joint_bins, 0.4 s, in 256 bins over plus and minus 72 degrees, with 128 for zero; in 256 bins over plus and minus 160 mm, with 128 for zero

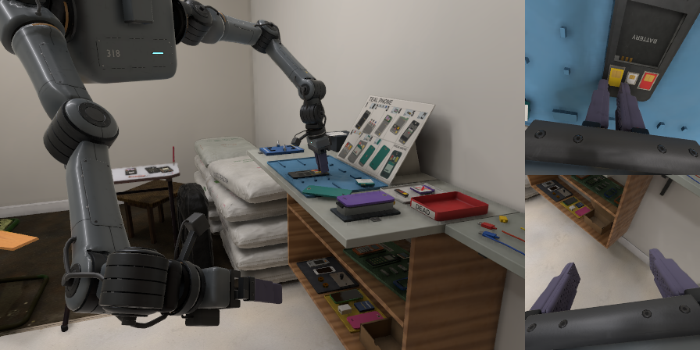R joints 46 3 78 28 -62 -97 86, 592 -242 60, 14 84 -52, 92 8 37, 94. L joints 39 88 -80 99 -42 -18 147, 321 580 30, 14 16 -98, -77 64 0, 15. Torso joints 537. Base. Camera 918 -653 412, -55 78 -28, 82 57 -3

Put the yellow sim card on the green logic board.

128 128 128 128 128 128 128 255 128 127 128 127 129 128 128 37 128 128 128 128
